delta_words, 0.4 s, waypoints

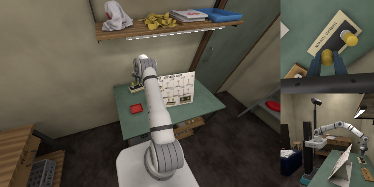R -21 700 795, 0 100 0, -93 0 37, 24. Base. Head -18 48. Camera 809, 0 74 67, 100 0 0

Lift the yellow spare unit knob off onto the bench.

R left 50 down 36 near 93 cw 28 close 24 B500500500
